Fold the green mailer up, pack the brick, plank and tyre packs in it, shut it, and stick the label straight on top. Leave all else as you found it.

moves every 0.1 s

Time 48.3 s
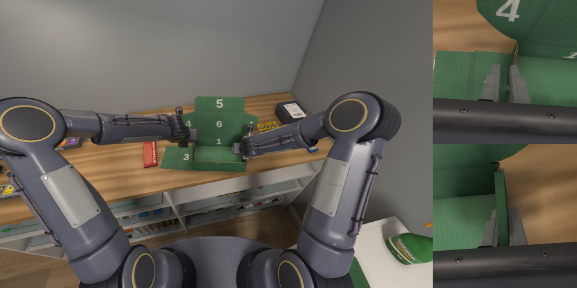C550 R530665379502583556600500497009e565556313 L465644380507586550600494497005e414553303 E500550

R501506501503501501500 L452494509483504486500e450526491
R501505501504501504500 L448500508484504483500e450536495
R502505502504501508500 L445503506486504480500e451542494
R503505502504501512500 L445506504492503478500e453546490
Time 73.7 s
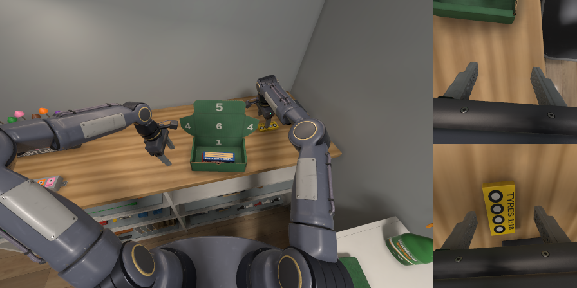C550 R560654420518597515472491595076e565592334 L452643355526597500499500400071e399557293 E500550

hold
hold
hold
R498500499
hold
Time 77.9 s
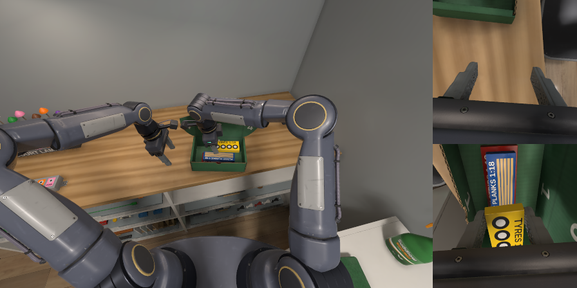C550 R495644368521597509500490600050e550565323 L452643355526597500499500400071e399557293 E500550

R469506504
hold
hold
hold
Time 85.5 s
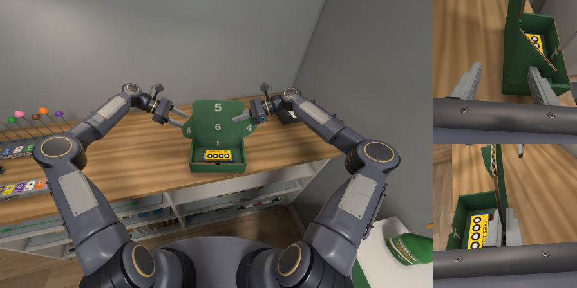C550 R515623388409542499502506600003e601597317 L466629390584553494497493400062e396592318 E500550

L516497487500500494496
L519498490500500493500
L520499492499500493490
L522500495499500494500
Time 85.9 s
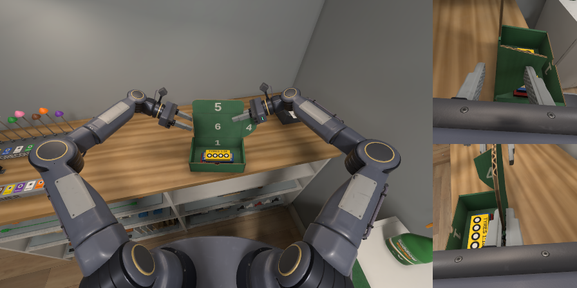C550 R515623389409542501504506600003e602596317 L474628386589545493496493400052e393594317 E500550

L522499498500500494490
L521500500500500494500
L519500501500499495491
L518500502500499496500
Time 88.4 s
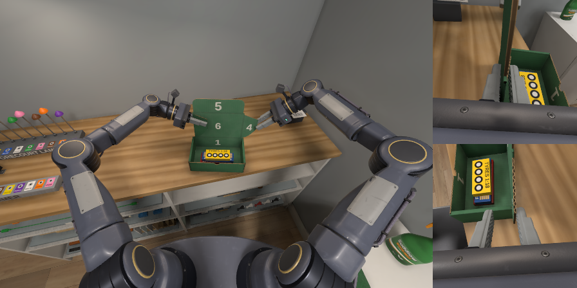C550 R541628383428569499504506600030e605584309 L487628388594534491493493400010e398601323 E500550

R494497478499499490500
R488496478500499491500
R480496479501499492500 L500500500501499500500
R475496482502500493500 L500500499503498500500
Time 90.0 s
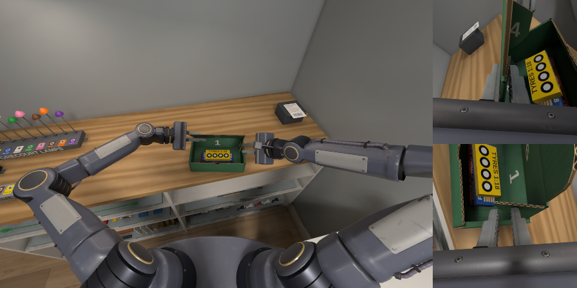C550 R526638361446564555503437577016e603557282 L487634372595527518495567426010e379611305 E500550

R498509494514499500500 L500512488518501500500
R499508495512500500497 L501512489516501500500
R500503497508500500500 L501508492509501500500
hold
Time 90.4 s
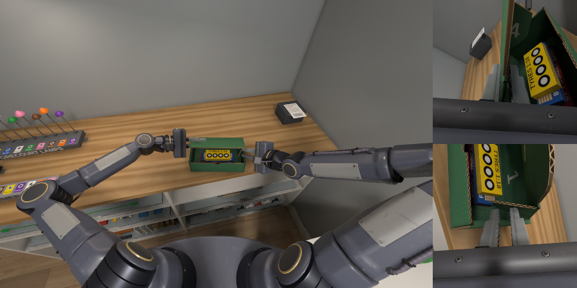C550 R526641359445555563502426567012e596551284 L487638369595522523496580440010e376621300 E500550

hold
hold
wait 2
R505488499499501500488
R511478498498502499500
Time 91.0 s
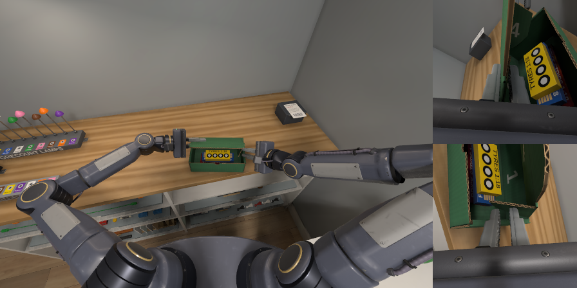C550 R527640359446556562503427568012e596551282 L487638369595522522496580440010e376621300 E500550

R515475496497502497500
R514473499496502497500 L501502499500500501500
R508464510495503497500
R495455519494503497500
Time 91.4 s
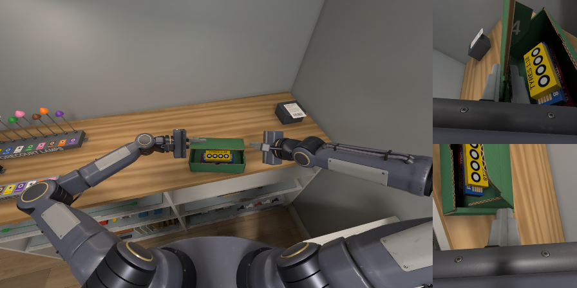C550 R532627360451562561502431572000e603553271 L487638369595522522495580440010e376621301 E500550

R478457518492503497500
R465469511492502497500e478489523
R454487501493502497500e473488527
R447501492494502498500e468488530
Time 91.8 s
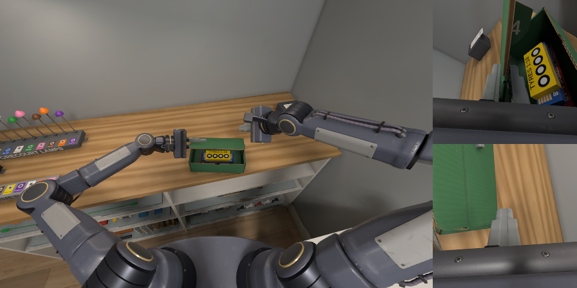C550 R518614366456571555502440580000e596549279 L487638369595522522495580440010e376621301 E500550

R443508488495502498500e467491532
R443509487495501498500
R442509487494501498500
R448508487495501499500
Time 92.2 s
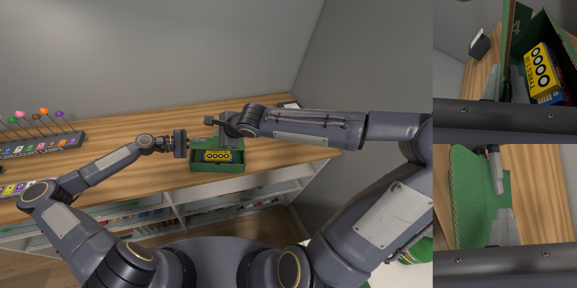C550 R493618361460577549502447585000e581548294 L487638369595522522495580440010e376620301 E500550

R470507484
R491508482499500500500
R500511482
R500516485
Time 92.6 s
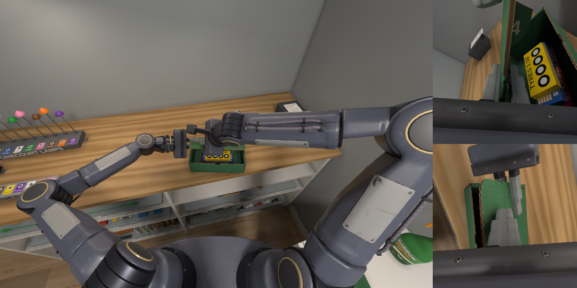C550 R485623354461579548503449586000e575546297 L487638369595522522495580440010e376621301 E500550

R500520490
R500525493
R501526499e495508515
R501524504
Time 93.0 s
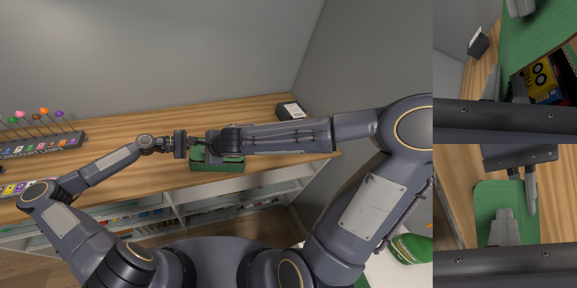C550 R485631352460578548503448586000e572547299 L487639369595524522494581441011e376620301 E500550

R502520508
R502516509
R502516509 L502497497501500498500
R502517509 L502498495503501498500
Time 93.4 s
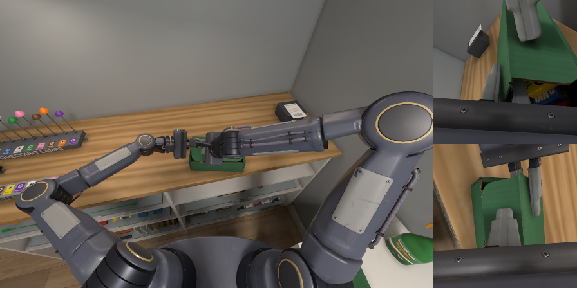C550 R485636356460578548502448585000e571549303 L486640370594524524494582442011e376620301 E500550

R502518505 L502500493506501497500
R502519501 L502502490510502497500
R501520498 L501509489515502498500
R502518496 L501512489517501499500
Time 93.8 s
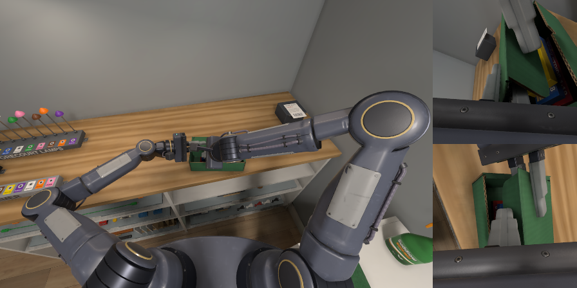C550 R485643356460579547502449586000e569552307 L487642368595518527496590457010e375630297 E500550

R507501491 L501507492510501500500
R512483489 L501503494
R513470496
R513467506
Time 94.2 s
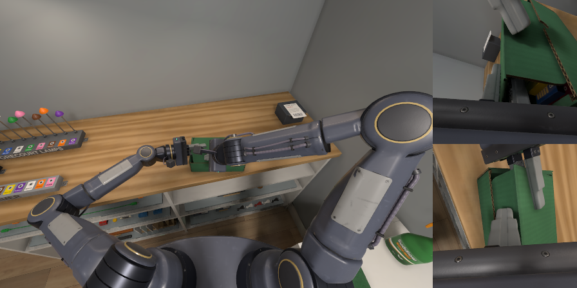C550 R489639352460579547502450586000e572548301 L487643367595514529496593465010e375635295 E500550

R514475515
R514488519
R513506519
R512517516
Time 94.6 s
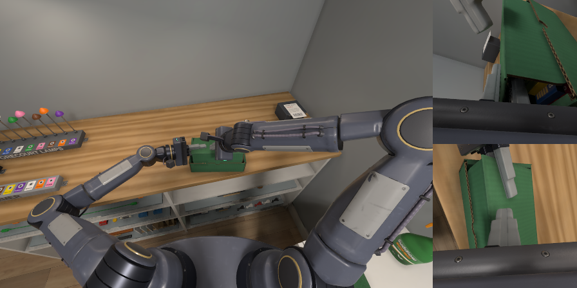C550 R494634360460579547502449586000e577549299 L487643366595515528496594465010e375635295 E500550

R508513508
hold
R501500499
hold
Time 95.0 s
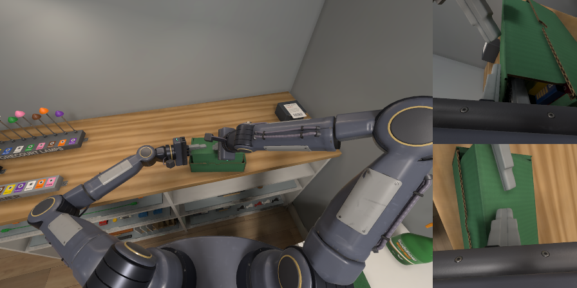C550 R496638362460579547502449586000e577550301 L487643366595515528496594465010e375635295 E500550

L501502499500501500514
hold
hold
hold
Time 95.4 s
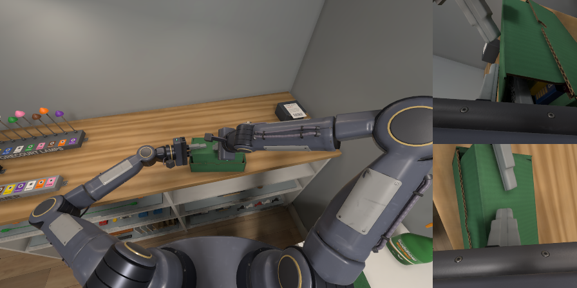C550 R496638362460579547502449586000e577550301 L487644366595514528496594465022e375636295 E500550

hold
hold
L495499497
L477496492
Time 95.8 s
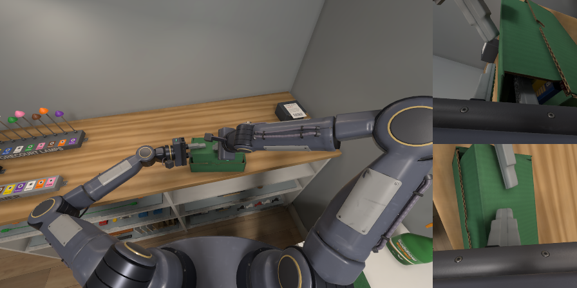C550 R496638362460579547502449586000e577550301 L485644365595515527496594465024e375635294 E500550

L459492487499500501500
L453491486496499502500
R501501498 L457491488491498502500
R502508495500498500500 L469491493484496504500
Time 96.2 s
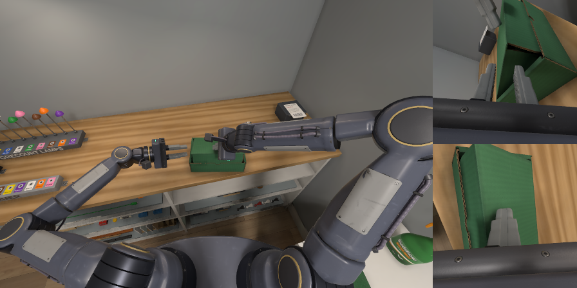C550 R496638362460578548502449586000e577550301 L466640361594520528494589456024e368630280 E500550

R503515492500497500500e502505506 L479491497478495506500
R503517493 L485491499475494507500
R502516495 L488492500476494507500
R501514496 L488491500476494507500
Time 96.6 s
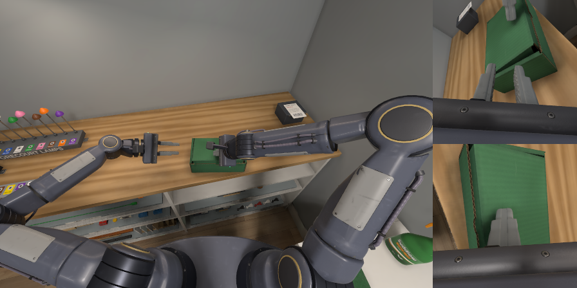C550 R497646360459578547500449586000e577552303 L459637361588540526491567426024e366607279 E500550

R500511496 L488492499476494507500
R500508497 L488492498475494507500
R501507497 L488491498475494507500
R501506498 L488490498476494507500
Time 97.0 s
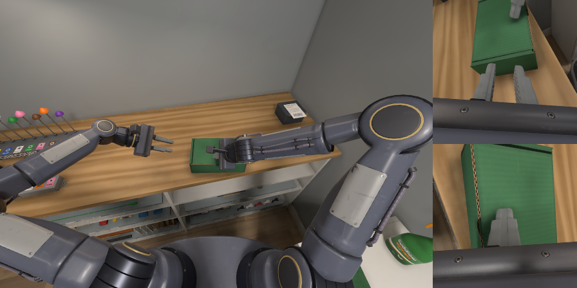C550 R497649359459578547500449586000e576553306 L453633360581556515494534406024e372587281 E500550

R501504499 L488490498476494507500
L488491498476494507500
L489492498478494506500
R501501499 L494494498486497504500
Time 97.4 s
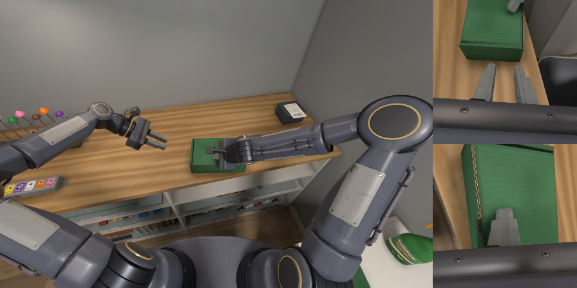C550 R497650359459578547500449586000e576554306 L448630360575566502501501400024e379575286 E500550

hold
hold
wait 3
L501500499
L502500500
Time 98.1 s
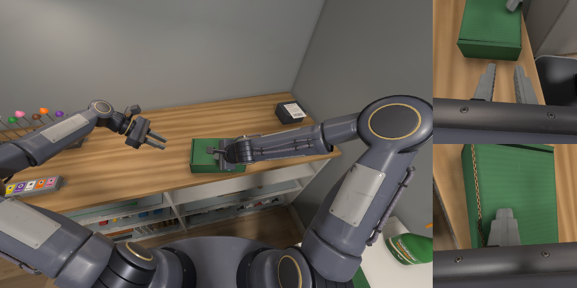C550 R497650359459578547500449586000e576554306 L448630360574567500500500400024e380575287 E500550

hold
L501499499
hold
R505499501
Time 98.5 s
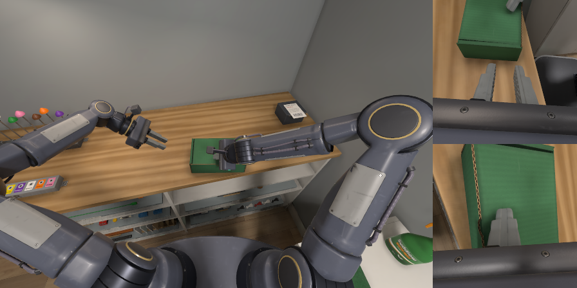C550 R497649359459578547500449586000e576554306 L448630360574567500500500400024e380575287 E500550

R523492510502500498500
R543486521503501496500
R551487525504502495500
R554490526504501495500
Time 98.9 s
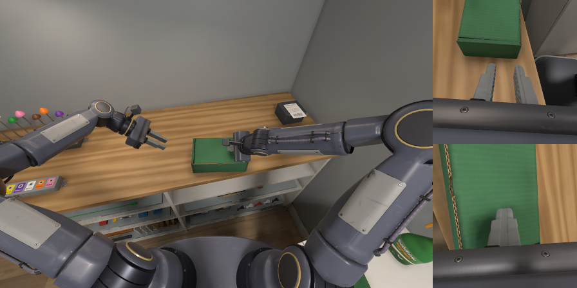C550 R514645367464579551498445584000e582551299 L448630360574567500500500400024e380575287 E500550

R553493526504501495500e529509487
R555493527504501495530
R554492526504501495500
R553491525504501495500
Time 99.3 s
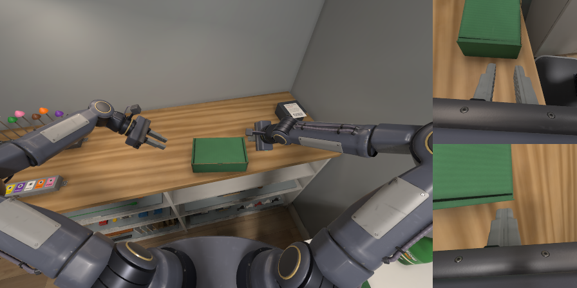C550 R538642379471578555496441581006e594555293 L448630360574567500500500400024e380574287 E500550

R553491526504501495500
R554491526504501495500
R554491526504501495500
R553491526504502495500
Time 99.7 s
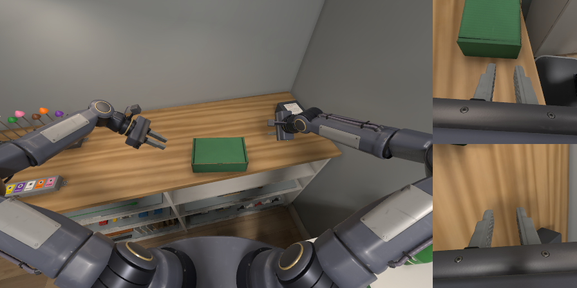C550 R561638391477577560493437578030e603561290 L448630360574567500500500400024e380575287 E500550

R553491526505502495500e518519499
R553491526505501495500
R553491525504501495500
R553491525504501495500 L500500499
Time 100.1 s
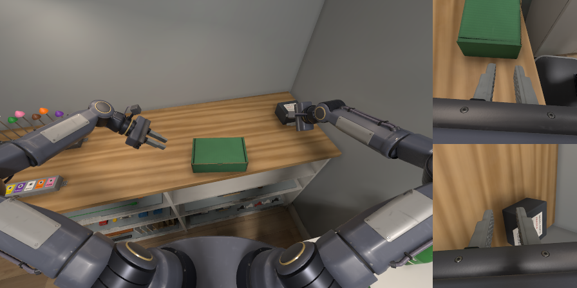C550 R584635402484575565489433574030e610570290 L448630360574567500500500400024e380575287 E500550

R552491525504502495500
R553491525504502495500
R552490525504501495500
R549491523504501495500
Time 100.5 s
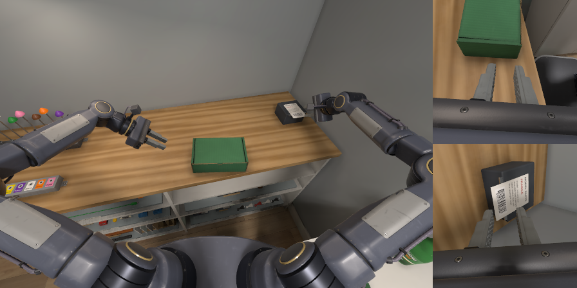C550 R607631413490572569486431571030e614579294 L448630360574567500500500400024e379575287 E500550

R529495514
R509497504501501499500
hold
hold
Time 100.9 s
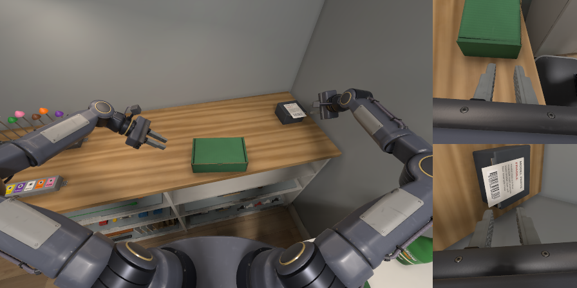C550 R612630415492571570485430570030e614583296 L448630360574567500500500400024e380575287 E500550

hold
hold
R499499500
hold
hold
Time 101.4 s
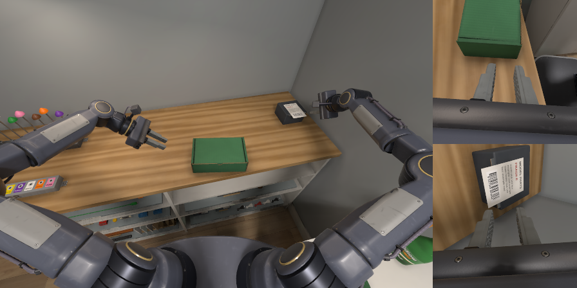C550 R611630416492571570485430570030e614583296 L448630360574567500500500400024e380575287 E500550

R499501499501500500500
R498513501505500501500
R496526503510500502500
R495532505513500503500e514526494
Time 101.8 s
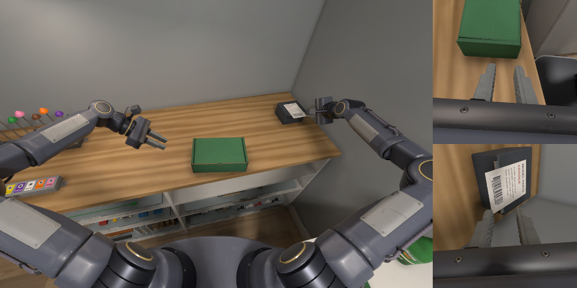C550 R610638417491564577486423562030e616586295 L448630360574567500500500400024e380575287 E500550

R495530506512500503500
R496522511507500502500
R496517517
R496513521
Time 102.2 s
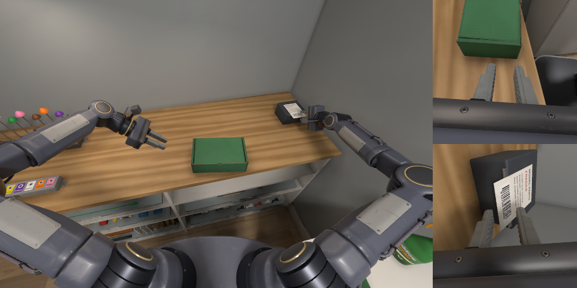C550 R609648423489557582488418555030e618596297 L448630360574567500500500400024e379575287 E500550

R497511519500500499490
R498503512
R499493505501500500480
R499490501
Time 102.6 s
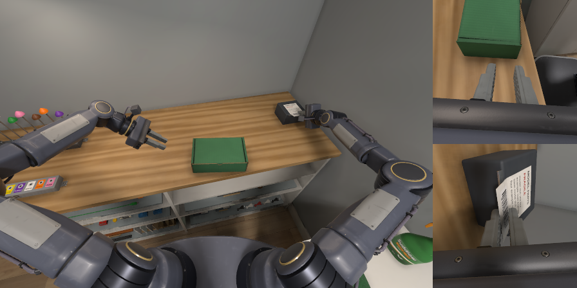C550 R608648428489556582488417555010e616600303 L448630360574567500500500400024e380575287 E500550

R499492502500500500490
hold
hold
hold
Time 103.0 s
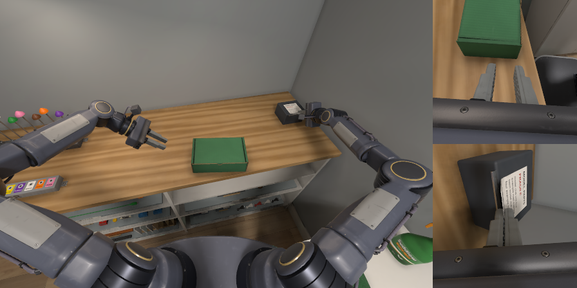C550 R608647428489557582488418555000e615599303 L448630360574567500500500400024e379575287 E500550

R499486501
R499474503
R499468503
R499469501
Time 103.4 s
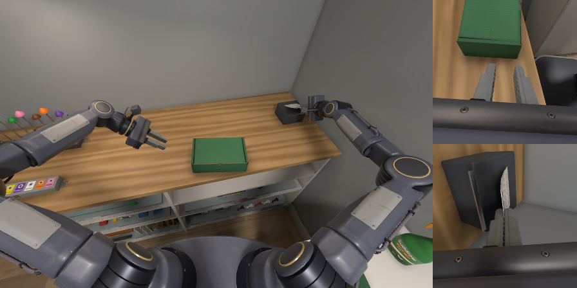C550 R607637429489556582488418555000e614595303 L448630360574567500500500400024e380575287 E500550

R499469502
R499470502
R499481500
hold
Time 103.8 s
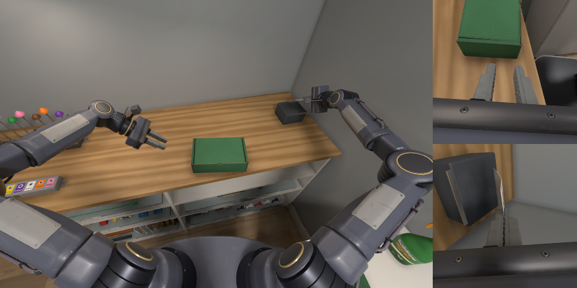C550 R607628430489556582488418555000e612591304 L448630360574567500500500400024e380575287 E500550

R501499499
hold
B499501500
B493506499
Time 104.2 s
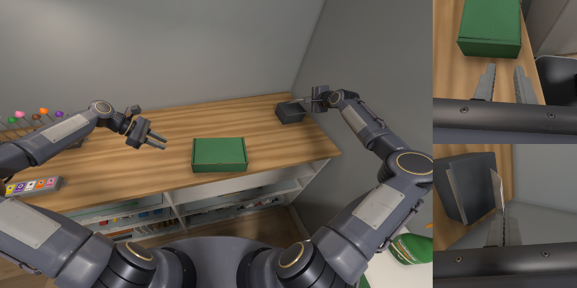C550 R607628430489556582488418555000e612591304 L448630360574567500500500400024e379575287 E500550

R499499499 B483515496
B472526493
B464533491
B459537491
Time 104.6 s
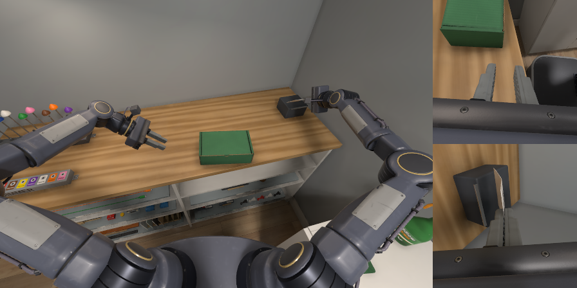C550 R607627430489556582488417555000e614590306 L448630359574567500500500400024e381574288 E500550

B461535491
B466531492
B476522494
B489510498
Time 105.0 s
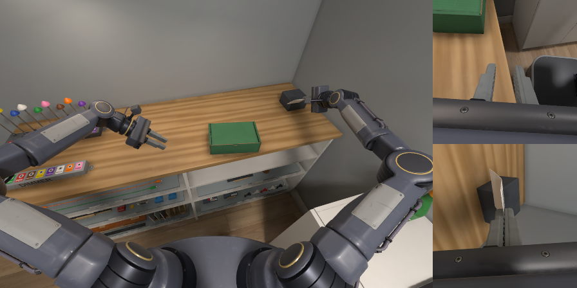C550 R608627431490556582488417555000e613591306 L448630360574567500500500400024e381575288 E500550

hold
hold
hold
hold
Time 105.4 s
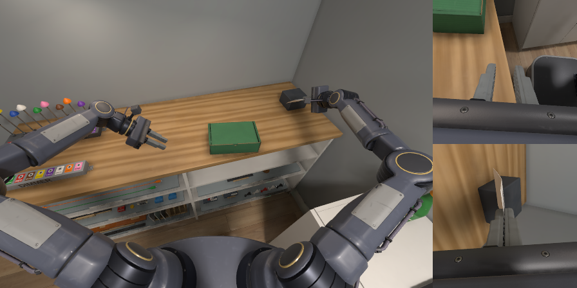C550 R607628430489556582488418555000e612591304 L448630360574567500500500400024e379575287 E500550

hold
hold
hold
R479499490500501500500 L511500510500499502490
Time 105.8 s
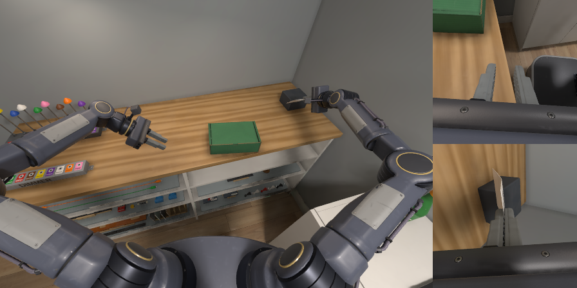C550 R607628430490556582488417555000e612591304 L448630360574567500501500400024e379575287 E500550

R457499481500502500500 L521501520500499504500
R449499478500502500500 L525501524500499505500
R450501478500502500500 L525502524500499505500
R451501478500502500500 L525501524500498504500
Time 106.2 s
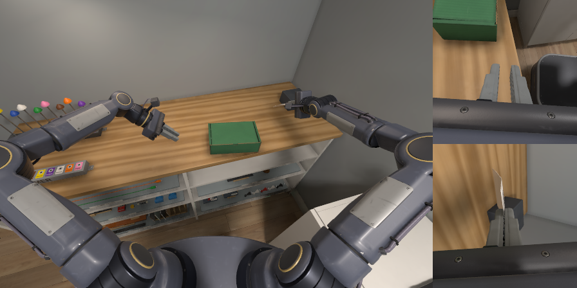C550 R585628421492556582489417555000e605572300 L460631371569572501502500400014e386575298 E500550

R454500479499502500500 L523501522500498504500
R462500482499502500500e456464503 L519501518500499504500
R473500487e462474503 L514501513500499503500
R478501488499502501500e470482502 L512500511501499502500
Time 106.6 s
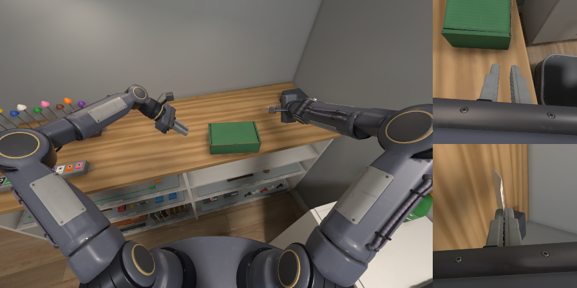C550 R570628415494556582490418556000e586555300 L467632379565576502503499400014e394575307 E500550

R479501488e487492500 L511500510501499502500
R473502486500502500500 L515500513500499503500
R462502482500502500500 L521501519500499504500
R453500479500502500500 L525501523500499504500
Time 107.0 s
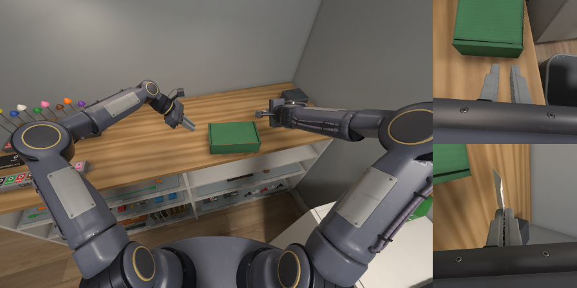C550 R555629408496557582492418557000e584553299 L475632386562579502504499400014e400576314 E500550

R450500478500502500500 L525501524500498504500
R449500478500502500500 L526501524500498505500
R450501478500503500500 L526501524500499505500
R451501478 L526501524501499504500
